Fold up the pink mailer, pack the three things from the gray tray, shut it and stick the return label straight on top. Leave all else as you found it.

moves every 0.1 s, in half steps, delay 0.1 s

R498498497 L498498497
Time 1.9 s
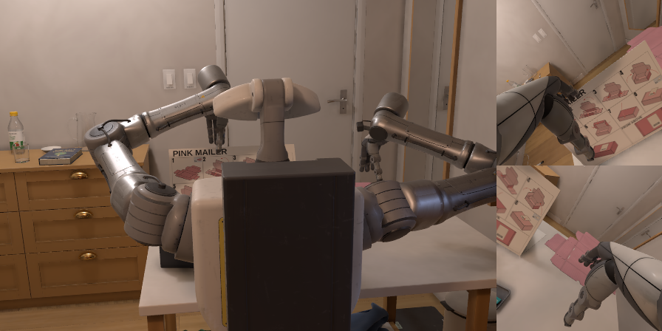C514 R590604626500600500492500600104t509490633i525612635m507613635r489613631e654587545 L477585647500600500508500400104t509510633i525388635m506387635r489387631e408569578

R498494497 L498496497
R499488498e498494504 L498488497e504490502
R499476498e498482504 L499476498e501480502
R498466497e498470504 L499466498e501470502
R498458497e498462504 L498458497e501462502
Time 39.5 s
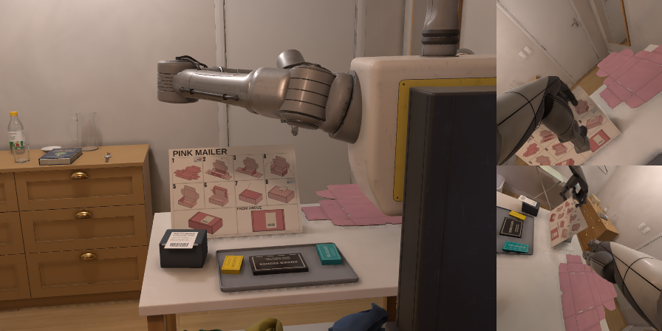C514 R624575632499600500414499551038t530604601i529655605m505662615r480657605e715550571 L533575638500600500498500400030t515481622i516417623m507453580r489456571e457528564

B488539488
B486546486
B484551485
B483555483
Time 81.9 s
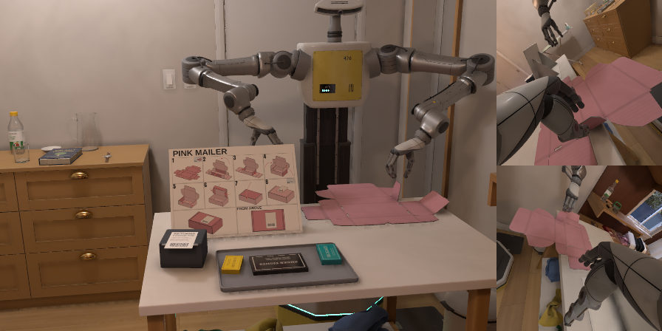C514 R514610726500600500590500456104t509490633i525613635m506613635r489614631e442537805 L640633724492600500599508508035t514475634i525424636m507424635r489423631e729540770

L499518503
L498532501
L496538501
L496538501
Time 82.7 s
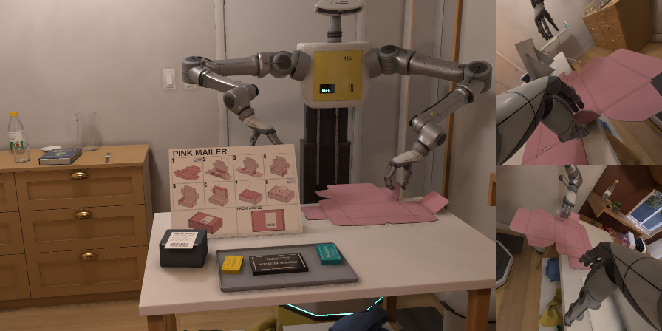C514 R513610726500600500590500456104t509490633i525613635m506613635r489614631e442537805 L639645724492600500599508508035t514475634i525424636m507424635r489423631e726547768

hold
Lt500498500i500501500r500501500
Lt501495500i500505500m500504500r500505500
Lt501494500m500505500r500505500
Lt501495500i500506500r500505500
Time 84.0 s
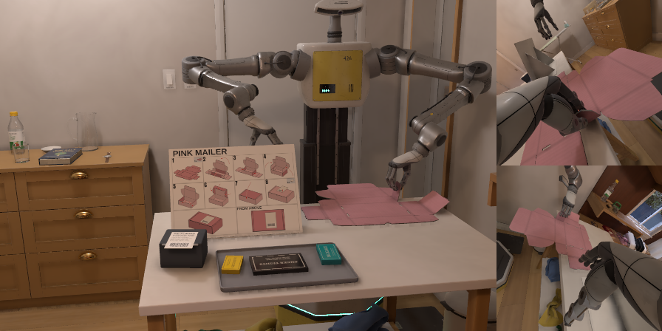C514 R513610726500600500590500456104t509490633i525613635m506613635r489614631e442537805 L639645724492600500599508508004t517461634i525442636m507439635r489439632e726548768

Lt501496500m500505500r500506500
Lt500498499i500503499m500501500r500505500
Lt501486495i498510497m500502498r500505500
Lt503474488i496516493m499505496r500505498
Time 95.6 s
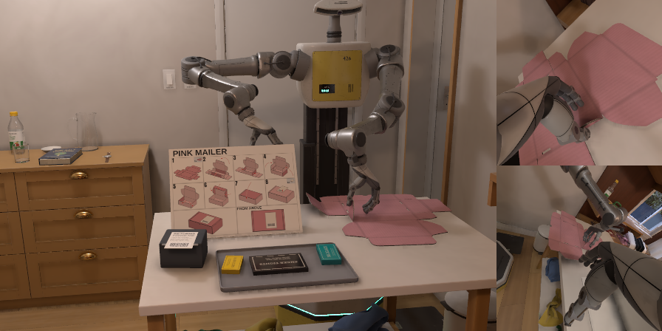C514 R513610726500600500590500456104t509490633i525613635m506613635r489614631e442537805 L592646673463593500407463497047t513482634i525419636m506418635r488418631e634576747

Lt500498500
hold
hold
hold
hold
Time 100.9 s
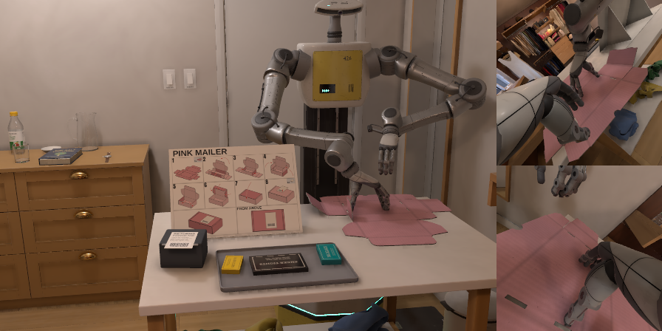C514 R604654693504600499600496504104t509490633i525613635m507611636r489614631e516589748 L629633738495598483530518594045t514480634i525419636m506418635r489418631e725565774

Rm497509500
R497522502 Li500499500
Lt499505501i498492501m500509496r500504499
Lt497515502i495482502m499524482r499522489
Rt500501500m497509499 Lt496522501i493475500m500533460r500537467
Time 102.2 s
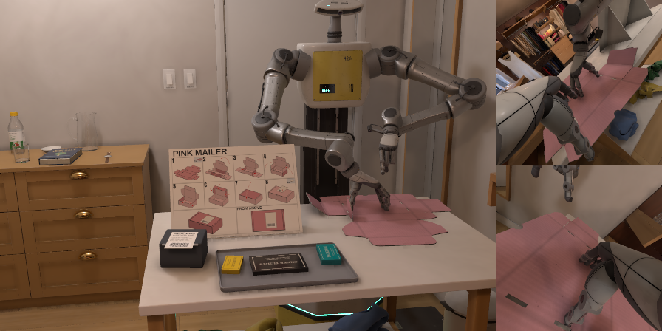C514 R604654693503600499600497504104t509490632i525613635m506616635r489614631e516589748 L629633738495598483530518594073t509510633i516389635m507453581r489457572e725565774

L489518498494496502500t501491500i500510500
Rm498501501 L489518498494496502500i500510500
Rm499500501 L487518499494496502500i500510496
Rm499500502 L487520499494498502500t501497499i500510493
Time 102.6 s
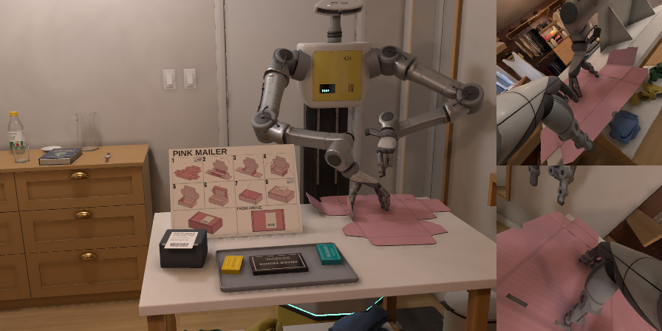C514 R604654693503600499600498504104t509490632i525613635m506616635r489614631e516589748 L627637738494598479528522594054t511498635i516404636m507453580r489456571e722572774

Rm499499502 L487520499494498502500t501494499i500510490
Rm499498502 L487518499494496502500t502491496i500504495
L487518499492496503500t502490493i500504495e484522499
Rm499498502 L487518499492498503500t503490490e483522500
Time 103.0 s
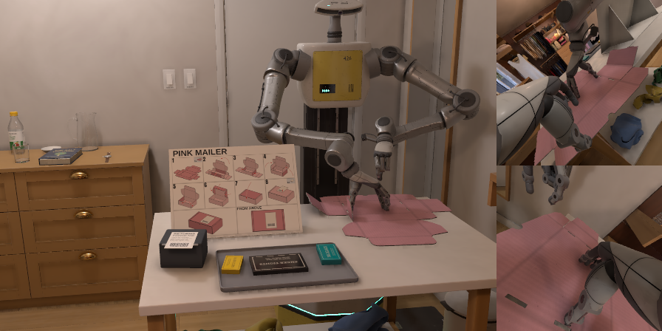C514 R604654693503600499600497504104t509490632i525613635m506616635r489614631e516589748 L624641737493596475525526593040t512490632i516415626m507453580r489456571e719577775

Rm499497502 L489518498494498502500t501493496i500502499
L489520498494496502500t500491500i501509497m500500498r500500498
Rm499496502 L487520499494496502500t500501500i500500499m500501500r500500501
L487520499494496502500t500499497i500499500m500500501r500500501
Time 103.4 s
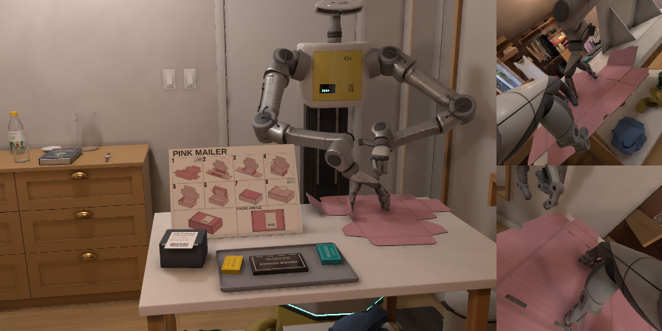C514 R604654693503600499600497504104t509490632i525613635m506615635r489614631e516589748 L622644737493595470523531592029t514481626i517419624m507453580r489456571e716581775

Rm499495502 L487518499494498502500t500502497i499495501m500500501
L489518498494498502500t500500497
Rm499494502 L487518499494498502500
L489526498492496503500e481522504
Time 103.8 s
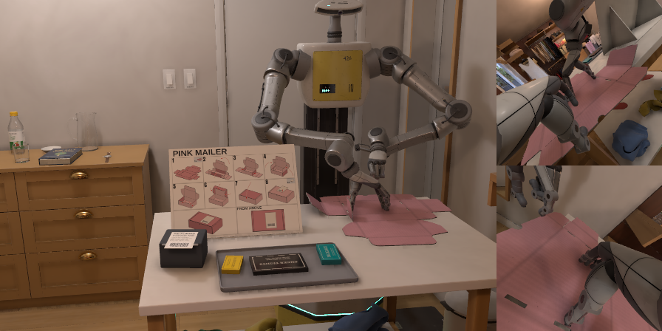C514 R604654693503600499600497504104t509490632i525613635m506615635r489614631e516589748 L619648736492594466521535591030t514482623i516418623m507453580r489456572e713587776

Rm499494502 L493540497489498502500e481526508
Rm499493502 L497546492489500502500e485524510
L500542483491500501500e488518508
L501526470494500502500e492506498
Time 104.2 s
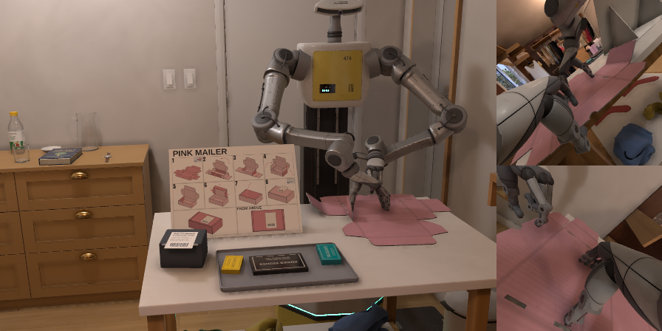C514 R604654693503600499600497504104t509490632i525613635m506615635r489614631e516589748 L617655735492591460519541589030t514481622i516417623m507453580r489456572e710592778

Rm499493502 L501502463498500501500e497492488
Rm499492502 L501476463504500499500e503476476
L502454467511500498500e507460468
L501442466517500496500t500498500e509448460
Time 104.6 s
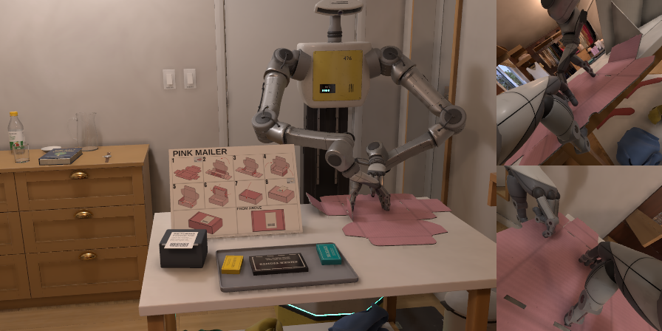C514 R605654693503600499600497504104t509490632i525613635m506614635r489614631e516589748 L617657728491591459519542589031t514482622i516417623m507453580r489456572e709591776

L499442457524500496500e506438452
Rm499491503 L500452447525498495500t501494500e499438450
Rm500491503 L500462432519494496500t501492499e489446452
L506476428512490497500t502489499e488458462
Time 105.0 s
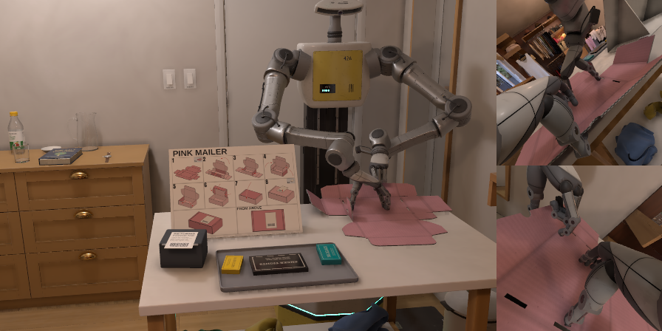C514 R605654692503600499600497504104t509490632i525613635m505614635r489614631e516589748 L618647721494596472519529594037t513488623i516417623m507453580r489456572e710580768

L522492434t502488498
R493522505502500506500m501490503 L539502447499498498500t502488498
L553512457496502501500
L541510472496502501500t501492499
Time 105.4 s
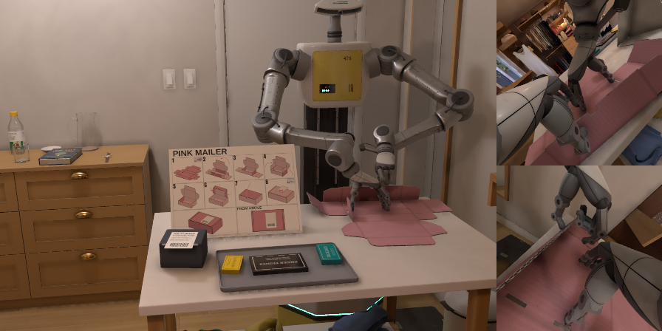C514 R605654692503600499600497503104t509491632i525613635m505615635r489614631e516589748 L622645709496597476516524596031t514482622i516417623m507453580r489456572e710574764

Rm502489502 L503496498498500501500e501496497
Rm502489502 L468476520500496500500e480498482
R492522506m502489502 L451462534502496499500t500498500
L454454539502496499500t500500501
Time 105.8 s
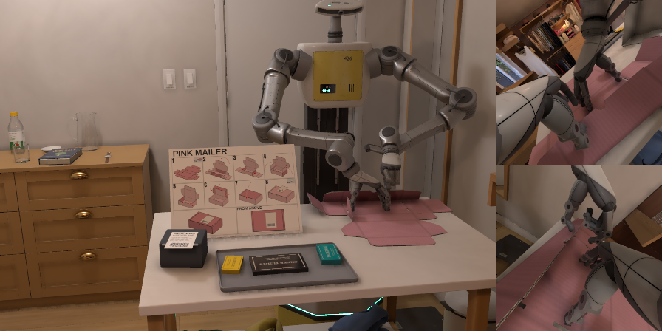C514 R605654692503600499600497503104t509491632i525613635m506614635r489614631e516589748 L623643708496597475515525596025t515476621i516417623m507453580r489456572e710573763

L467456537502496499500t500501501
L482466527t499503501
L491482516t499504500
Rm502488502 Lt499504500
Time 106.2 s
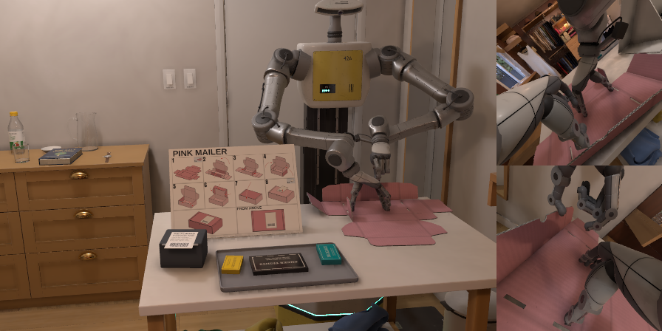C514 R605654692503600499600497503104t509491632i525613635m506614635r489614631e516589748 L617635714497597476513524596026t515477622i516417623m507453580r489456572e708573761

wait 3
Rm502488502
hold
hold
Rm503487502 L511502509
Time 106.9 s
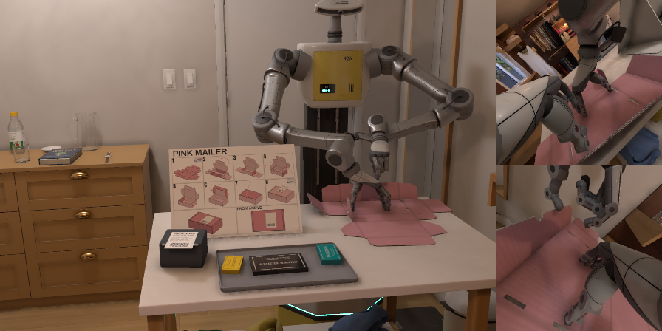C514 R605654692503600499600497503104t509491632i525613635m506614635r489614631e516589748 L617634715497597476513524596029t515481622i516417623m507453580r489456572e708573761

L531506525498504501500e532492522
L557514541498510501500e561484543
L578520551497518502500e583476564
L587528545494526502500e591470580
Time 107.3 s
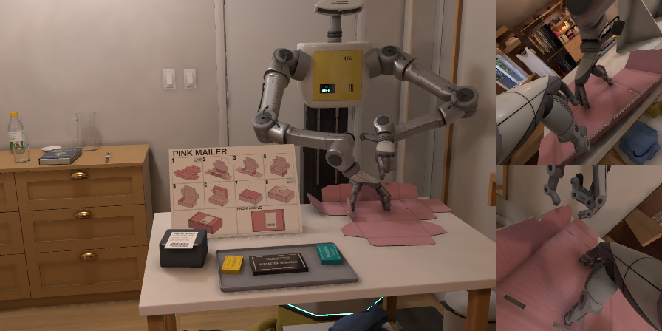C514 R605654692503600499600497503104t509491632i525613635m506614635r489614631e516589748 L625636720495597475517525595029t515481622i516417623m507453580r489456572e714571766

L589536534492532503500e588464585
Rm502486502 L585546517493534505500e573468581
L574554502493536505500e554482572
L562552484493538505500
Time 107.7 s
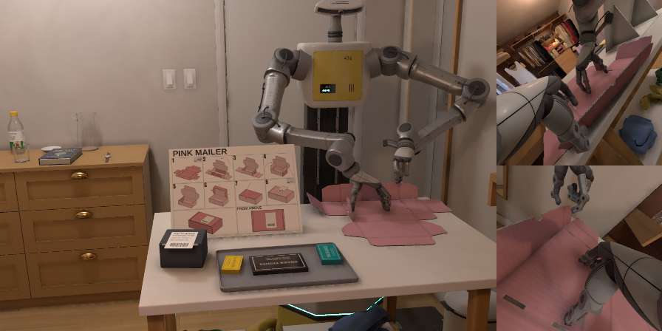C514 R605654692503600499600497503104t509490632i525613635m506613635r489614631e516589748 L642644726488595471537531588029t515481622i516417623m507453580r489456572e731565782

L548548467495538503500
L529530458498536501500
L509508453500534500500
L495492457500532500500
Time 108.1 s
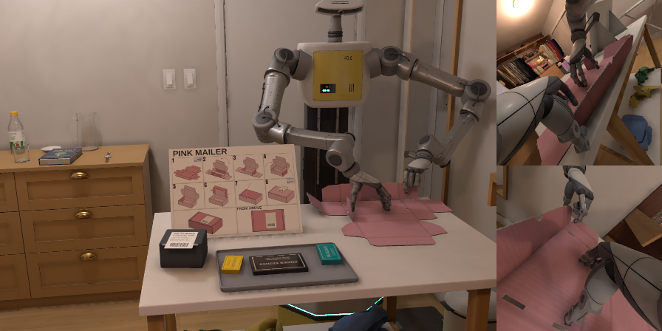C514 R605654692503600499600497503104t509490632i525613635m506613635r489614631e516589748 L650652720479594473558535574029t515481622i516417623m507453580r489456572e736568793

Rm502486503 L491488470502530499500
L490486478503528501500
L485484479501530502500e469558512
L482486481498530501500
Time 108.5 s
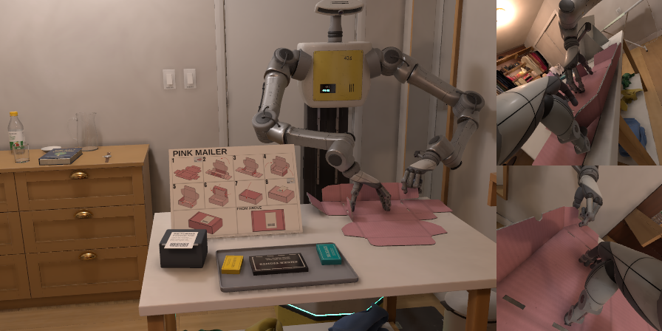C514 R605654692503600498600497503104t509491632i525613635m506613635r489614631e516589748 L648650714474594479573534560030t514482622i516417623m507453580r489456572e732580799

L480488485498530501500
L475488488500530500500t500499500
L472490490500532500500
L472490490500532500500t500498500
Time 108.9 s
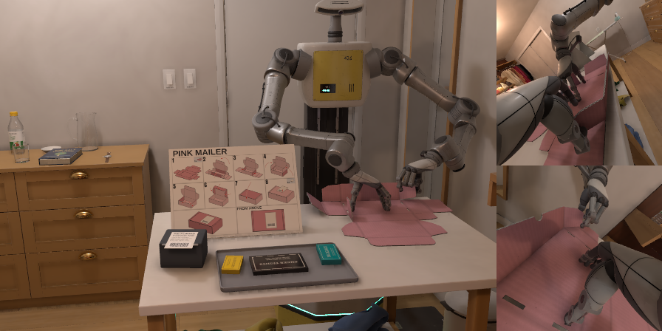C514 R605654692503600499600497503104t509491632i525613635m506613635r489614631e516589748 L644647712469594484584534542031t514482622i516417623m507453580r489456572e727587797

L470492492500530500500
L458494495502528499500
L441498502502526499500
L430504511501522497500
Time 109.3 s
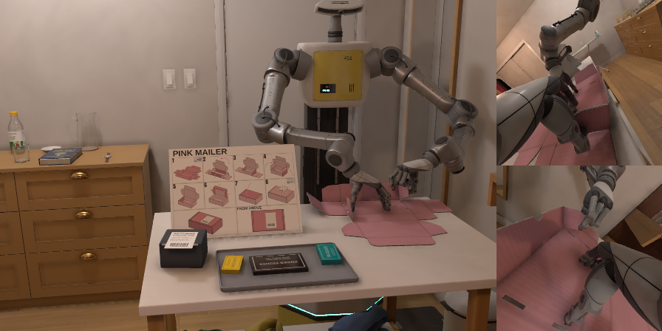C514 R605654692503600499600497503104t509491632i525613635m506613635r489614631e516589748 L635646711466594492592534521030t514481622i516417623m507453580r489456572e719588786

L429510524501516494500t500498500
L437516536502510492500
Rm503486502 L451520541502508489500
L475502527502506492500
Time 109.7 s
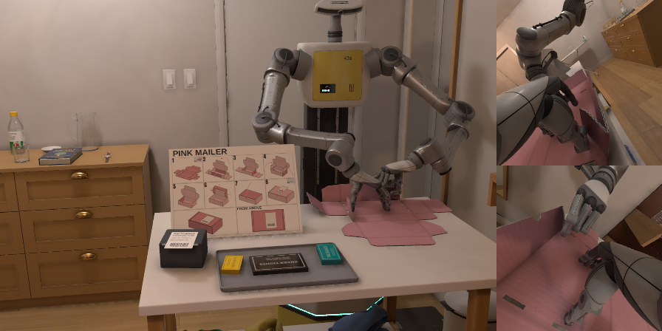C514 R605654692503600499600497503104t509491632i525613635m506613635r489614631e516589748 L623649716470595495594530513029t515481622i516417623m507453580r489456572e716588781

L501468502
L524440489
Rm502486502 L534426493
L534430501t500501500
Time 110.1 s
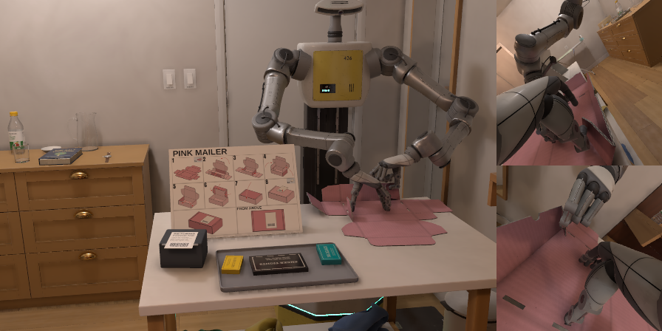C514 R605654692503600499600497503104t509491632i525613635m507613635r489614631e516589748 L625642717473596496595527512028t515480622i516417623m507453580r489456572e718584779

L529440504
L517462503
L507484503
hold
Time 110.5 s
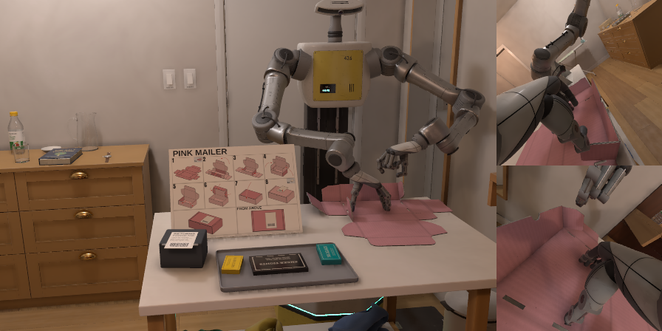C514 R605654692503600498600497503104t509491632i525613635m507613635r489614631e516589748 L630631717473596496595528512029t515481622i516417623m507453580r489456572e724576780

hold
hold
hold
hold
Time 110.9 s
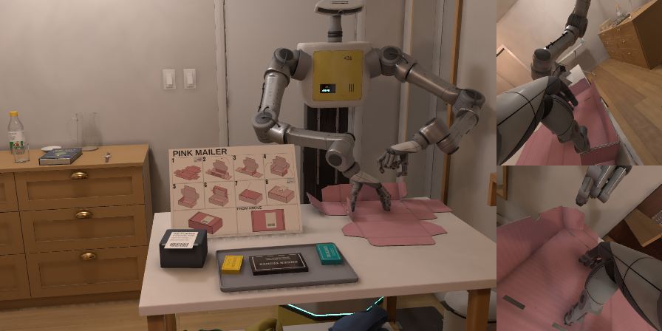C514 R605654692503600499600497503104t509491632i525613635m507613635r489614631e516589748 L630631718473596497595528512029t515481622i516417623m507453580r489456572e724576780

L497498499
hold
hold
hold
Rm502486501
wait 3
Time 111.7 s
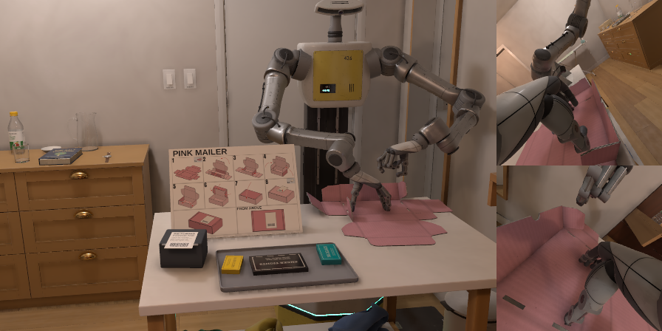C514 R605654692503600499600497503104t509491632i525613635m507612635r489614631e516589748 L630631717472596497595528512029t515481622i516417623m507453580r489456572e724576780

hold
Rm501487503
hold
hold
Rm501488503
L498500501
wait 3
L497500499
hold
hold
Rm501489502
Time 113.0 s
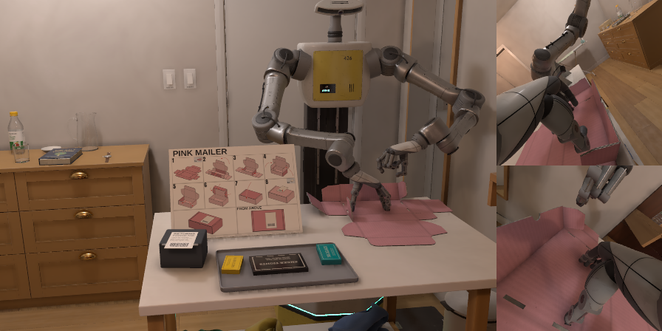C514 R605654692503600499600497503104t509491633i525613635m507612635r489614631e516589748 L630631717473596497595528512029t515481622i516417623m507453580r489456572e724576780

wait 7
Rm501490502 Le501492494
Le504480488
L501500494e501478484
L510506472501502497500e490488478
L520516448501504497500
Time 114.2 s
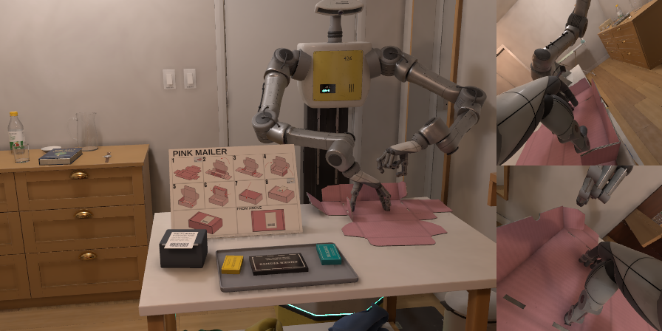C514 R605654692503600499600497503104t509491633i525613635m507612635r489614631e516589748 L630632717473596497595527512029t515481622i516417623m507453580r489456572e724572777

L534526426501506494500
L545534413500506493500
L553540411500506493500
L558546414499506491500
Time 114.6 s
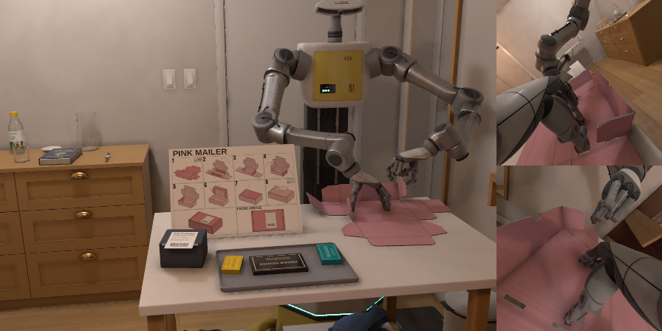C514 R605654692503600499600497503104t509491633i525613635m507612635r489614631e516589748 L637636703475597498597525508029t515481622i516417623m507453580r489456572e718574772

Rm501491502 L562548417499506491500
L559548420499506491500
L551546429500504493500
L540544441500502493500
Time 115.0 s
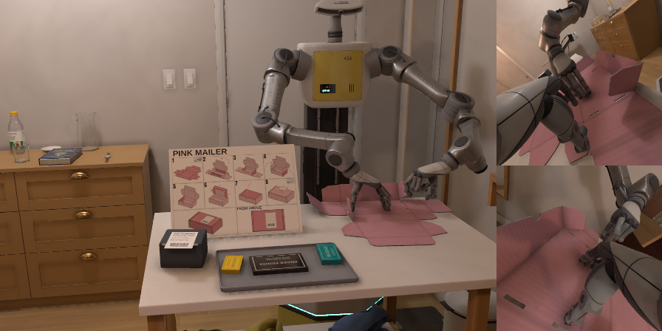C514 R605654692503600499600497503104t509491633i525613635m507612635r489614631e516589748 L650646686479598500598521503029t515481622i516417623m507453580r489456572e705577761

L520542465500502493500
L500538486
L489528498
L484514501498500497500
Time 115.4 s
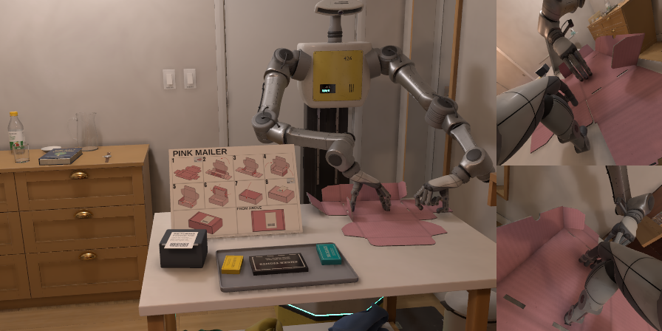C514 R605654692503600499600497503104t509491633i525613635m507612635r489614631e516589748 L654656678481598500598519502029t515481622i516417623m507453580r489456572e683580752

L481504501
L481504504
L483502504
hold
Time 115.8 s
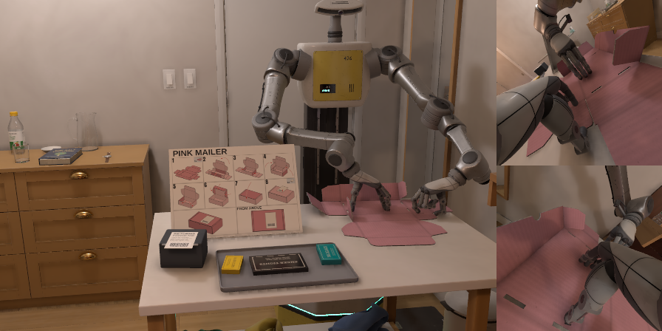C514 R605654692503600498600497504104t509491633i525613635m506612635r489614631e516589748 L652656677483598500598517502032t514483622i516417623m507453580r489456572e683580752

L492502503499500503500
L492500503501500504500t501495501
Rm502492502 L493500505499500506500t501494501
L493498505499502506500t501493501
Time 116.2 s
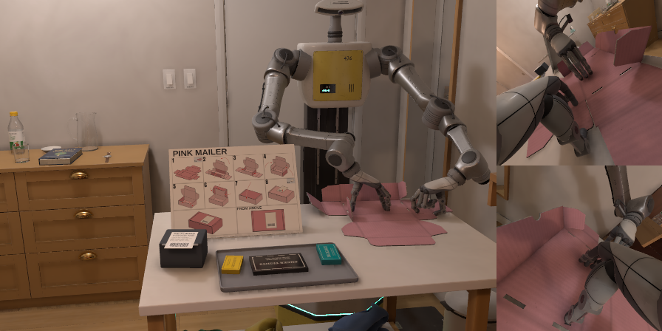C514 R605654692503600498600497503104t509491633i525613635m506612635r489614631e516589748 L652656677482598500598518502033t514485622i516417623m507453580r489456572e683580752

L495498503500502507500t501492501
Rm501492503 L492496503t501492500
L491496504500500507500t501492500
L492496506500502507500t501491499
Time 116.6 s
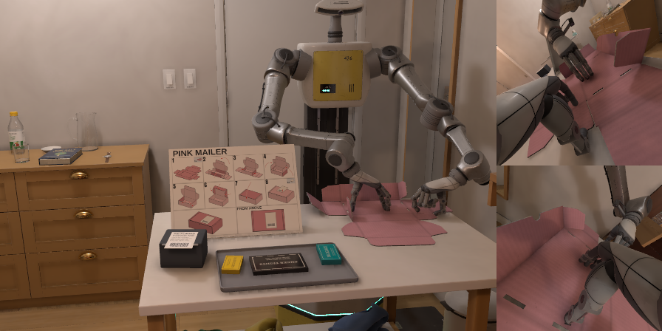C514 R605654692503600498600497503104t509491633i525613635m507612635r489614631e516589748 L652656677479598500598521502033t514484623i516417623m507453580r489456572e682581752

L492494506500502510500
L492494506t502490499e475504495
L489492505500502507500e484506501
L489490505501502509500t502489498e494504502
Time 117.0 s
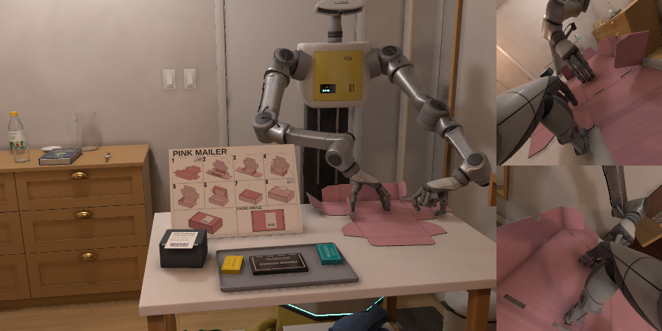C514 R605654692503600499600497503104t509491633i525613635m507612636r489614631e516589748 L652655677473596499596527502033t514484623i516417623m507453580r489456572e678581751

L488488503500502510500t502488498e504502502
Rm501493502 L492492506500500510500t502487497e516496501
L490494507499500513500e519488499
Rm501495501 L494496509501500512500t502488498e517482496
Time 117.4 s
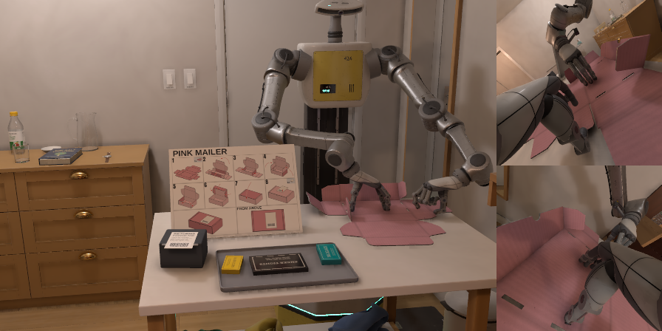C514 R605654692503600499600497503104t509492633i525613635m507610636r489614631e516589748 L651653677469595499595531501032t514483623i516417623m507453580r489456572e680581751

Rm501496501 L494494509501500512500t502487498e509480492
L493492512501500512500e504484492
Rm501497502 L492488510502498513500e502498499
L491486511502498513500e498508504
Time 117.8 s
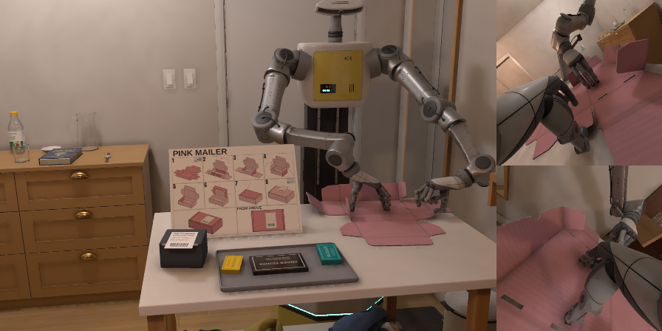C514 R605654692503600499600497503104t509492633i525613635m507610635r489614631e516589748 L652652677461592499592539501030t514482622i516417623m507453580r489456572e683577750

Rm501498502 L484480509502500513500e501490494
L480476506e511466488
Rm501499502 L472476505503500501500e531434481
L460474506502500492500e540418480
